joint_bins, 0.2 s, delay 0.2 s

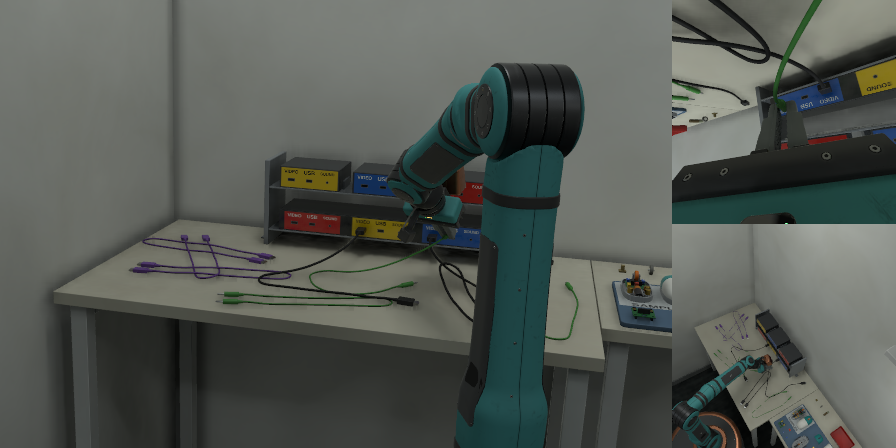R joints -22 -6 120 -57 38 79, 691 134 102, 73 -26 -64, 33 94 0, 9. Camera -1082 0 565, 95 20 -25, 21 -98 4

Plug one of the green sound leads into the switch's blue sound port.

137 135 126 149 113 96 0
